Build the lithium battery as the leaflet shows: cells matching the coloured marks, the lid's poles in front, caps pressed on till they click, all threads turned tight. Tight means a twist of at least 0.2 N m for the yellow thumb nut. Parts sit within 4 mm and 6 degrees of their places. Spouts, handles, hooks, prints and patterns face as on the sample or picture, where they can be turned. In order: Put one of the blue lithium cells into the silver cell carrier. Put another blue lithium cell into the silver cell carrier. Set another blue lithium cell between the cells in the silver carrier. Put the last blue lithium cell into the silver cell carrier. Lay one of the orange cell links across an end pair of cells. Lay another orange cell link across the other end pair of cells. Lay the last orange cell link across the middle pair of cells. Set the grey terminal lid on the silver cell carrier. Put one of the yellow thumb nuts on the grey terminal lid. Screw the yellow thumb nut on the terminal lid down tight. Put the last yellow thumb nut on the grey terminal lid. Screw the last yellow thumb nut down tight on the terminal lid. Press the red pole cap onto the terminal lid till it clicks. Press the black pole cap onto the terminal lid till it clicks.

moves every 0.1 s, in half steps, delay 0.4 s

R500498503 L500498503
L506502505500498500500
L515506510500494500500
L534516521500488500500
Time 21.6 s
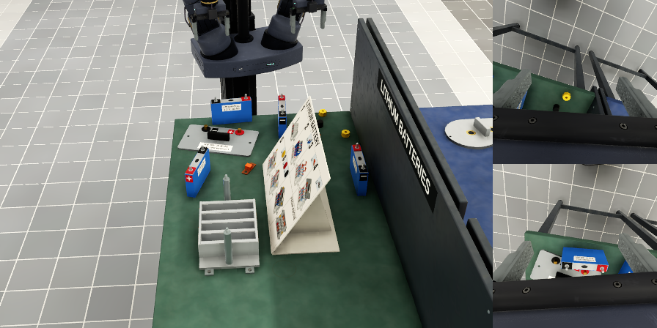C537 R458738770500600500596500529110e418673836 L550740784500600500596500529110e564672860

L555526534500480500500
L576534544500472500500
L585538549500470500500
L592542553500468500500
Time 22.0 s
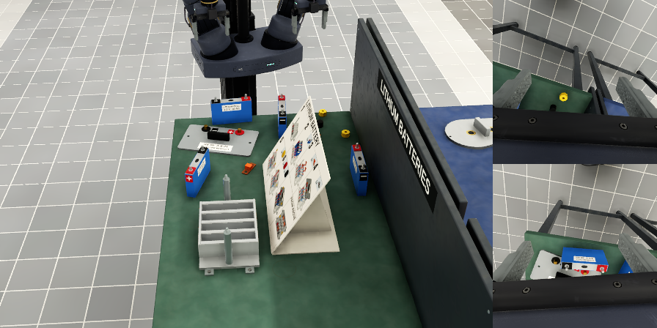C537 R458738770500600500596500529110e418673836 L553742786500600500594500533110e565672862

L590542551500466500500
L590542551498466499500
L588542551498468499500
L580538548500470500500
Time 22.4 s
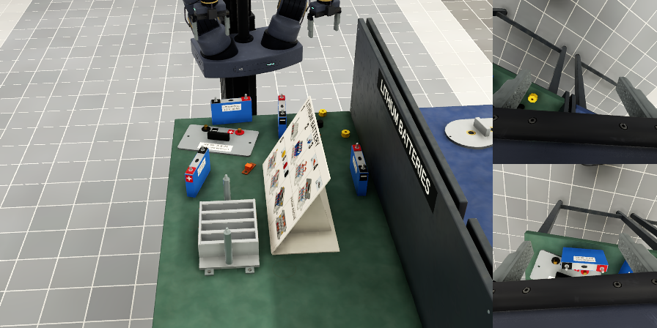C537 R458738770500600500596500529110e418673836 L571750795500600500585500553110e568672871

L567530539501474498500
R499500502 L549522529501482498500
L530514520500490500500
L516506512500494500500
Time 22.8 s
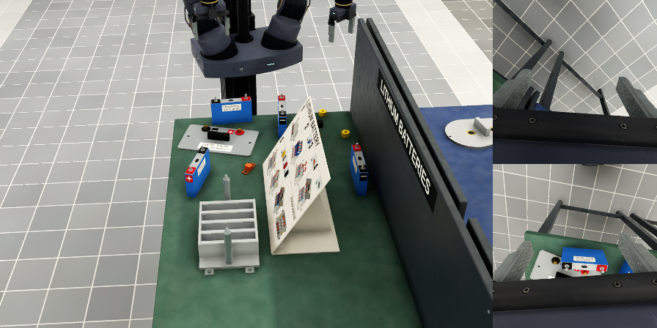C537 R458738770500600500596500529110e418673836 L590760806499600500570501572110e570672876

hold
hold
L499500502
hold
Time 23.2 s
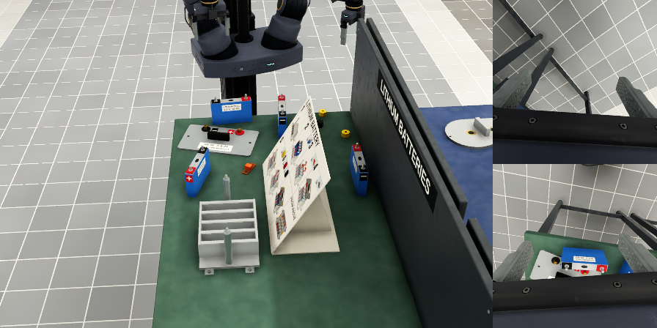C537 R458738770500600500596500529110e418673836 L598763810500600500562500578110e570673876

R499496502 L497498503
R499488502e500488500 L499486502e499488502
R499472502e500472500 L499470502e500472500
R500458503e500460500 L499456502e500460500
R500448503e500458500 L500450503e499458502
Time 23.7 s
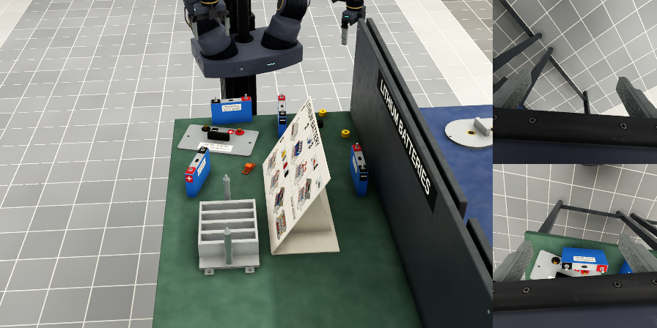C537 R458738770500600500596500529110e418673836 L598763810500600500562500579110e570673876

R500446503e500458500 L499448502e499458504
R499454502e500460500 L499454502e499460502
R499462502e500460500 L500460503e500460500
R499472502e500460500 L500472503e501460496
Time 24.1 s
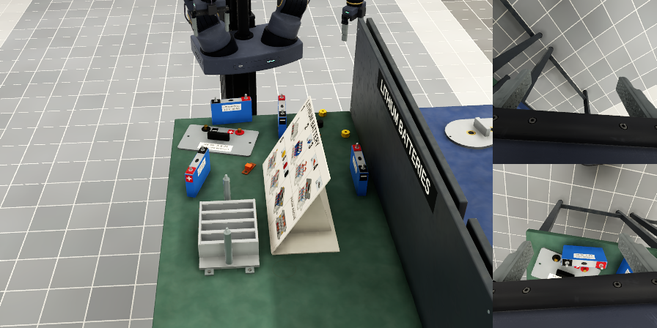C537 R458731770500600500596500529110e418665836 L598756810500600500562500578110e570665877

Re500474500 Le502474494
hold
L499500502
hold
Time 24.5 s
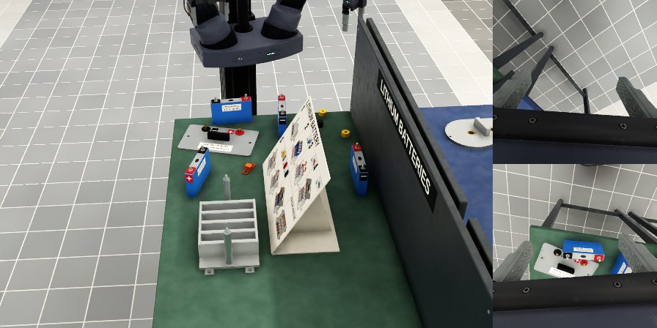C537 R458722769500600500596500529110e418657836 L598747810500600500562500578110e570657877

hold
hold
B500497501
B500493503
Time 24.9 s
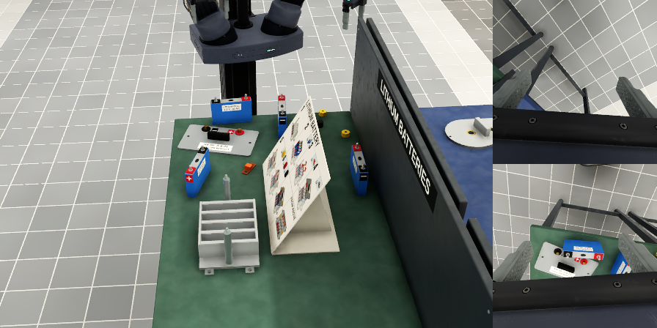C537 R458721769500600500596500529110e418656836 L598746810500600500562500579110e571656876

B500488506
B500484508
B500480510
B500475512
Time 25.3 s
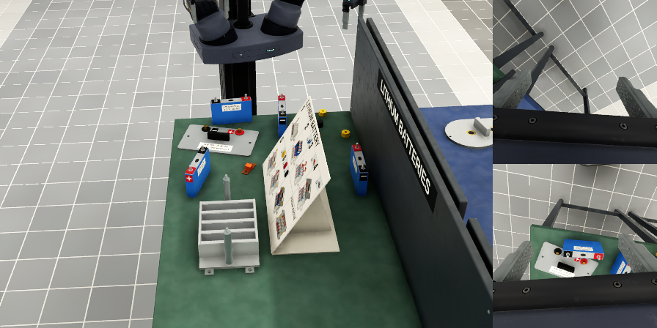C537 R458721769500600500596500529110e417656836 L597747810500600500562500579110e569656876

B500471514
B500467515
B500463517
B501458520
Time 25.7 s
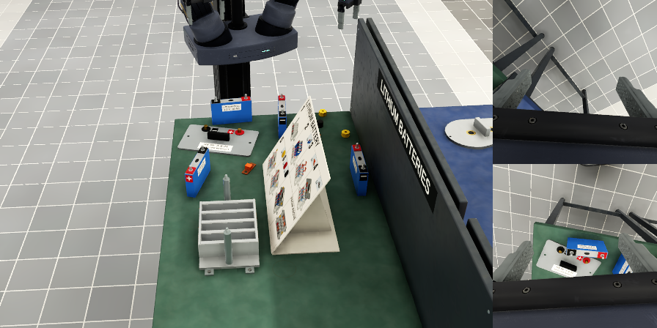C537 R453721766500600500595500532110e410656831 L591746811500600500559500581110e561656876

B501455522
B501450524
B501447525
B501444526
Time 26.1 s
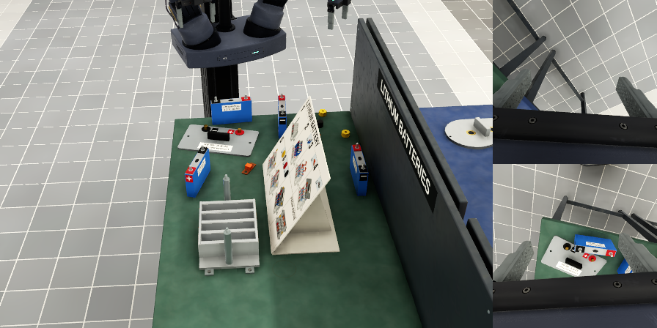C537 R443721759500600500593500537110e398656822 L579746811500600500555500583110e546656875

B501441528
B501439529
B501435531
B501434531
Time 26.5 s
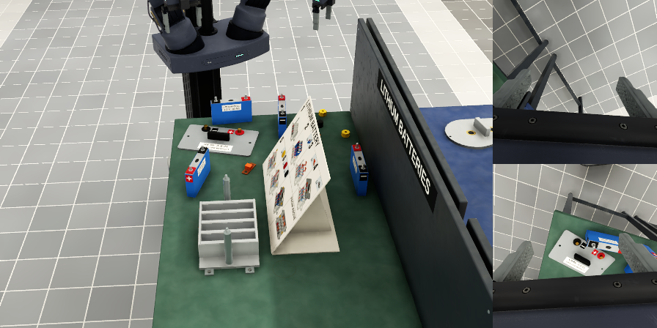C537 R431721749500600500590500544110e380656808 L562746811500600500549500587110e525656872

B501432532
B502431533
B502428534
B502427535
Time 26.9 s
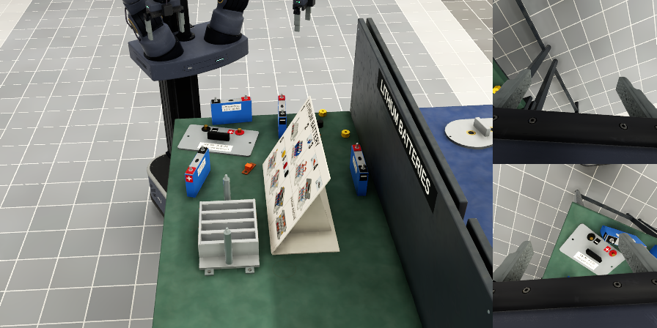C537 R417721735500600500585500552110e361656789 L542746809500600500540500591110e499656866

B502426535
B502425536
B502423537
B502424536
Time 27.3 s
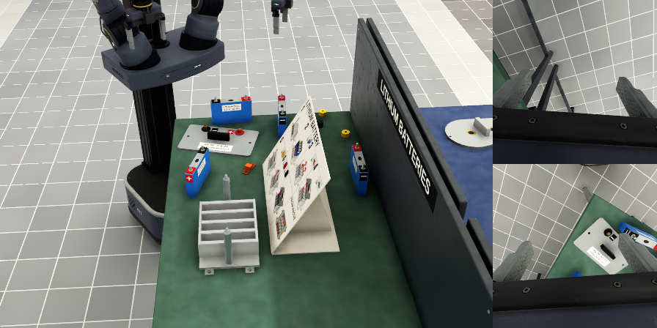C537 R402721718500600500580500560110e342656767 L519746804500600500531500595110e471656857

B502423536
B502425535
B501426535
B501426535
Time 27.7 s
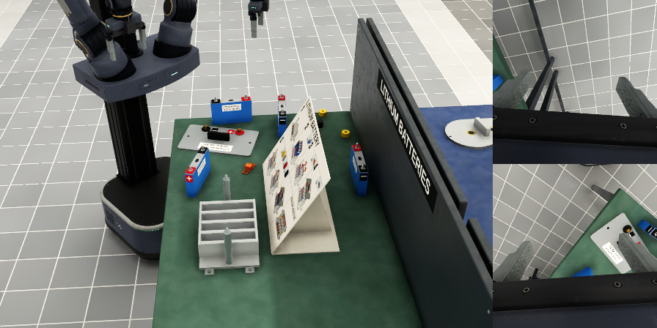C537 R389721699500600500573500569110e323656740 L496746797500600500520500598110e442656844

B502427535
B502429534
B502430533
B501433532
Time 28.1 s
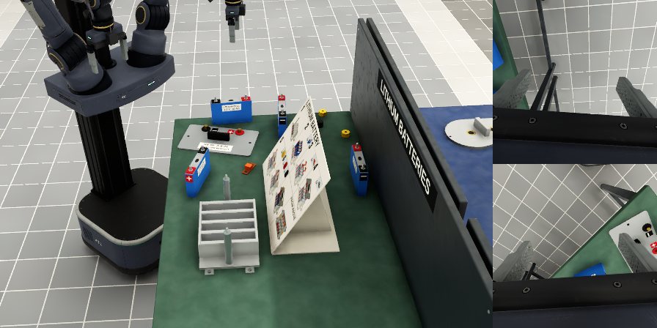C537 R378721678500600500565500576110e308656712 L474746787500600500510500600110e415656828

B501434532
B501438530
B502440528
B501442527
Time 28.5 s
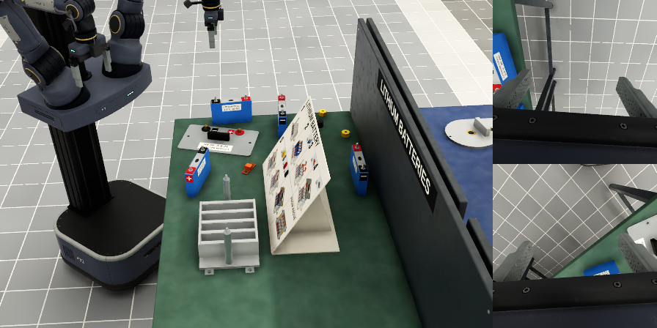C537 R370721658500600500557500582110e297656685 L454746776500600500500500600110e392656811

B501444526
B501449525
B501452523
B500457520
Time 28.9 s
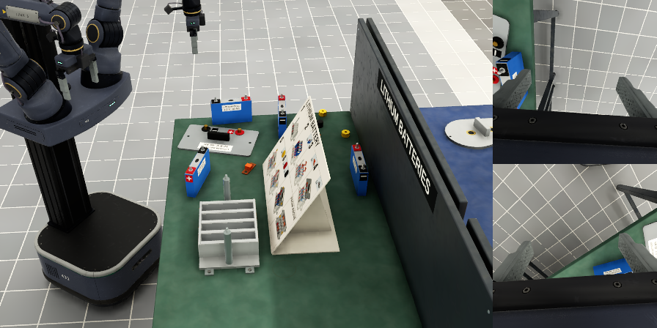C537 R365721640500600500549500587110e290656660 L438746765500600500491500600110e373656794

B500459519
B500463518
B500468515
B500472513
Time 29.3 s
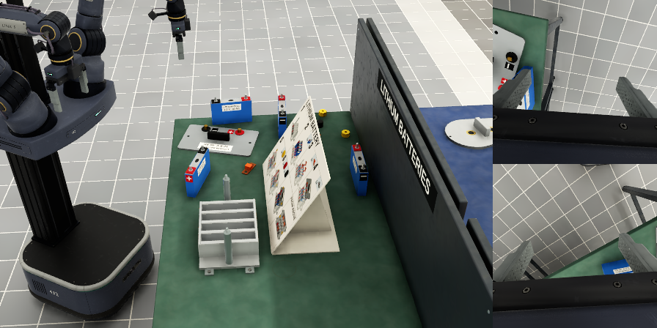C537 R362721625500600500543500590110e285656641 L427746755500600500484500599110e359656780

B501477511
B501482509
B500486507
B499490505
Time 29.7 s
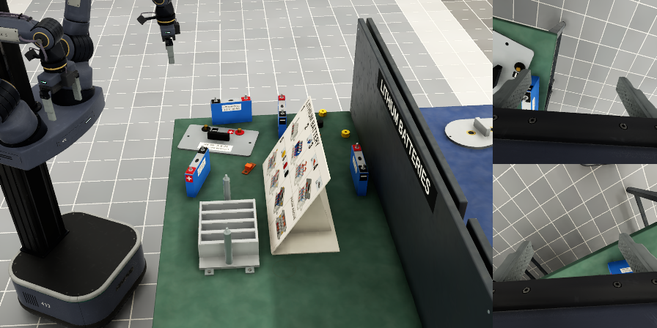C537 R360721615500600500539500592110e283656627 L418746748500600500480500598110e350656769

B500494503
hold
hold
hold
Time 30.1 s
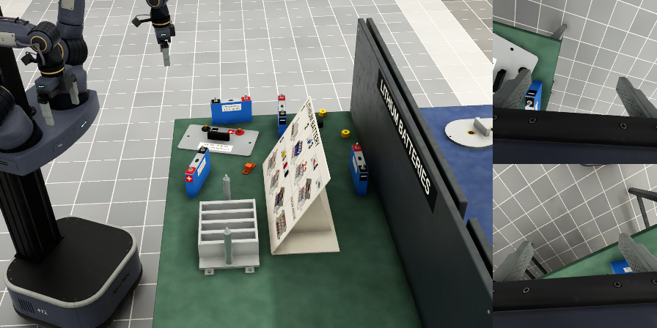C537 R360721610500600500537500593110e282656621 L415746744500600500477500597110e346656765

hold
hold
hold
hold
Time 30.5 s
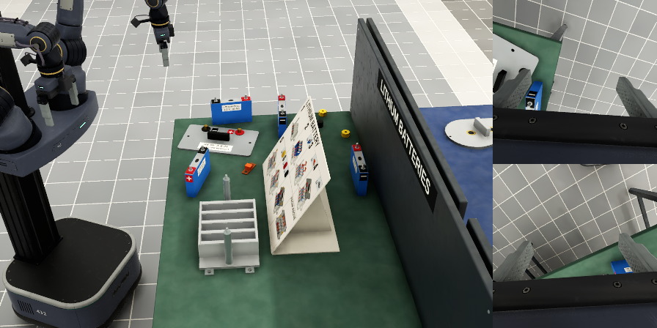C537 R360721610500600500537500593110e282656620 L415746744500600500477500597110e346656764

B503500499
B511498498
B523496495
B535493492
B546491490
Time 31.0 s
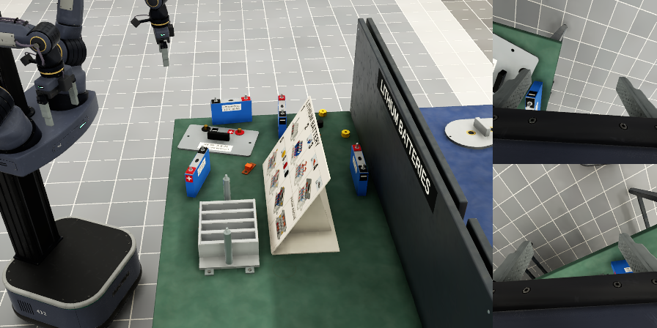C537 R360721610500600500537500593110e283656620 L415746744500600500477500597110e347656764

B554490489
B559489487
B563488486
B563488486
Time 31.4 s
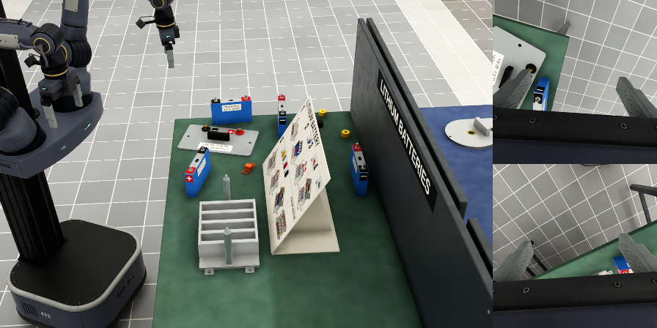C537 R367721603500600500539500592110e293656613 L425746736500600500479500598110e360656755

B563488486
B558489487
B553490488
B545492490
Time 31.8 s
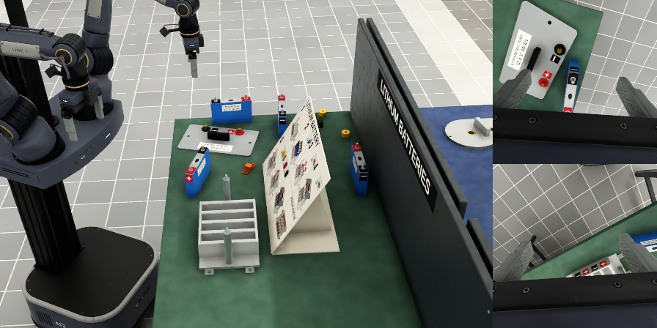C537 R386721586500600500542500591110e312656598 L449746717500600500483500598110e385656738

B534494492
B522496495
B510498498
hold
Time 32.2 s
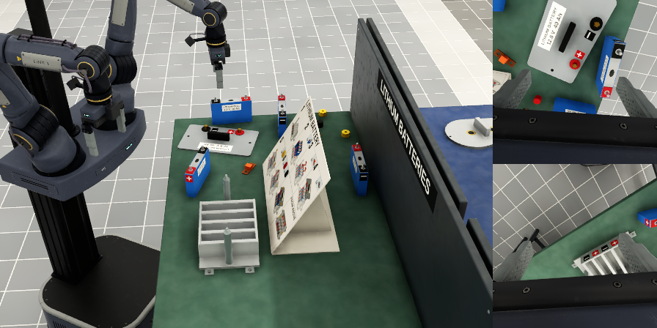C537 R403721569500600500545500589110e328656585 L471746697500600500487500599110e406656722

hold
hold
hold
hold
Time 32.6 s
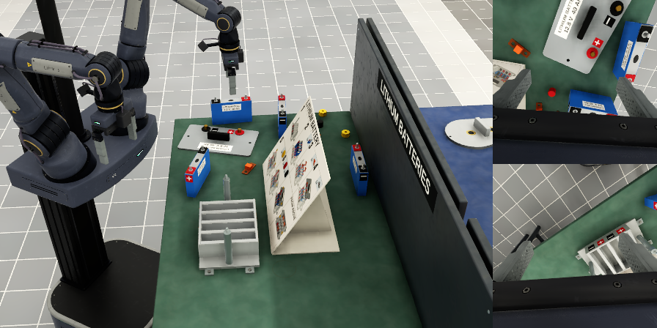C537 R408721563500600500547500589110e332656582 L477746691500600500488500599110e411656718

hold
hold
L505502504500508500460
L515508510500518500460
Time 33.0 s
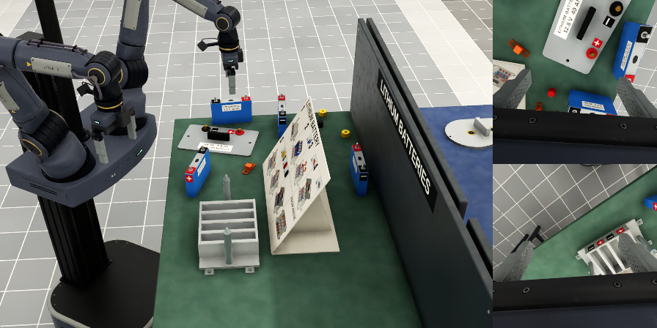C537 R408721563500600500547500589110e332656582 L477746691500600500488500599110e411656718

L530516518500534500460
L544522525500548500500
L555528531500562500460
L559532535498570499467
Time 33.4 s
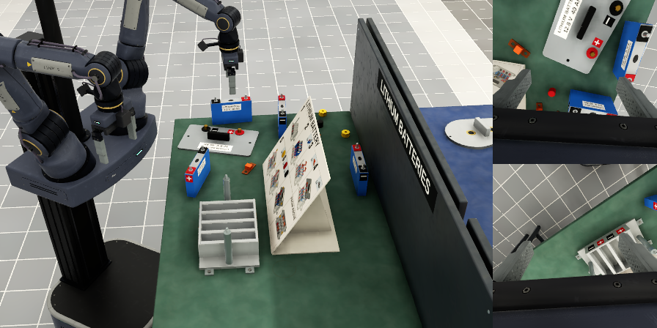C537 R408721563500600500547500589110e332656582 L478747691500600500492500600110e413656717

L562534535498572499500
L562532535501572498500
L562532535501572498500
L564534536498574499500
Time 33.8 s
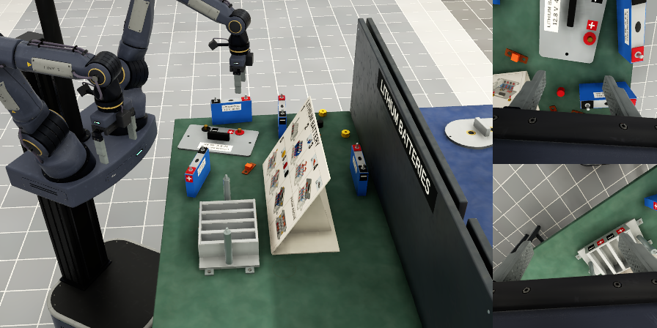C537 R408721563500600500547500589110e332656582 L489752697499600500530500595070e423659713

L562534535498574499500
L562532535501572498500
L561530534501570498500
L553530530498562499500
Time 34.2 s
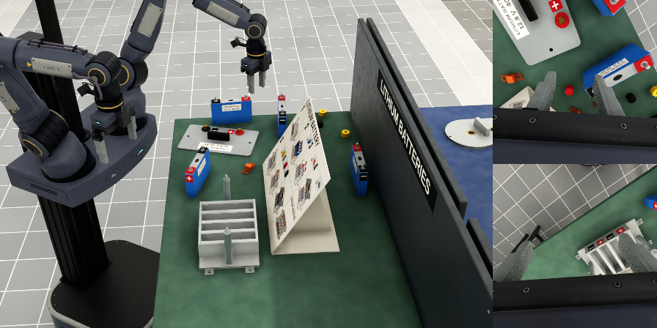C537 R408721563500600500547500589110e332656582 L503760704499600500575500567047e436665713

L540536524498550499500
L530542518501536498500
L513536509501518498500
L505526504
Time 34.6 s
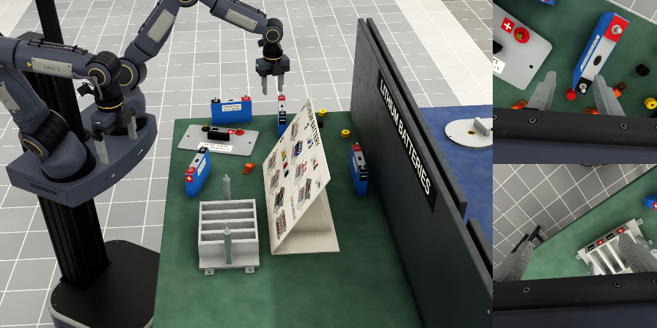C537 R408721563500600500547500589110e332656582 L516767712499600500598501520047e447675715

L500510500500502497500
hold
L496498499500500500500
hold
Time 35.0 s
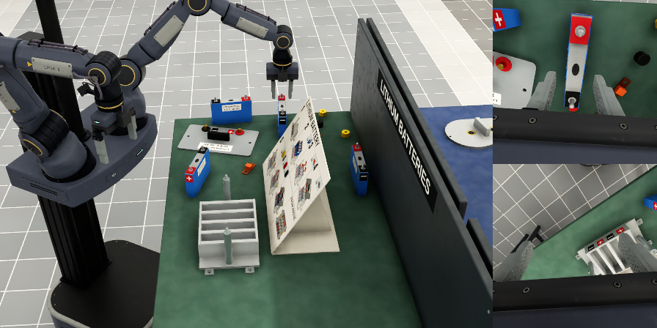C537 R408721563500600500547500589110e332656582 L522775715499600500600501498047e452681716

hold
L498506499
L497516497
L497528497
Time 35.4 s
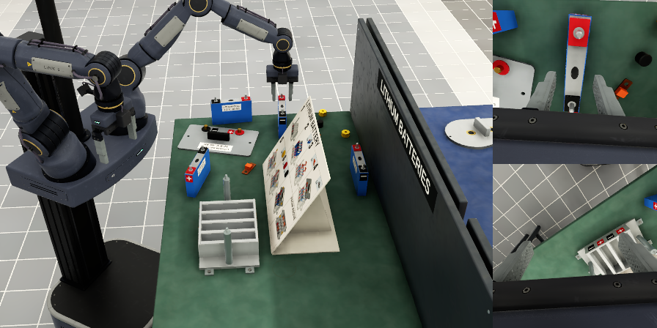C537 R408721563500600500547500589110e332656582 L522776715500600500600500497047e452681717

L497534497
L498534499
L497532500
L497524500
L497516500
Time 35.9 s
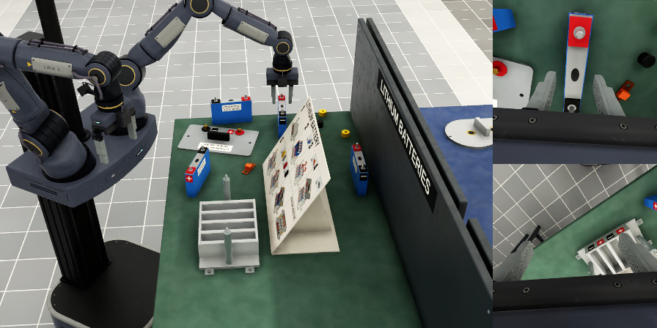C537 R408721563500600500547500589110e332656582 L522781715500600500600500497047e454683716

L497508500
hold
hold
L498498499500500500460
